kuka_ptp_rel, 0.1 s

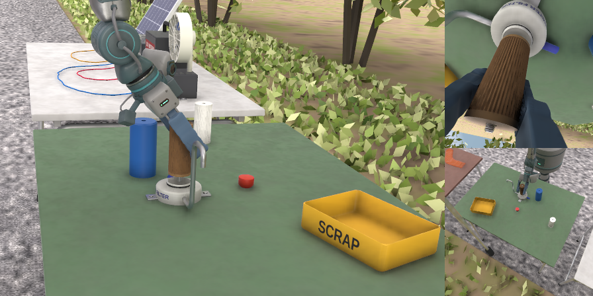R joints -16 43 127 0 -27 0, 568 154 899, 57 17 -80, -27 96 0, 42. Torso joints 264. Camera 477 -971 1250, 13 94 -30, 99 -12 6

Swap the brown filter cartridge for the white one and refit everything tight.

PTP_REL {A1 -0.06, A2 -1.72, A3 0.39, A4 0.09, A5 1.33, A6 -0.03}
GRIP(33.0)
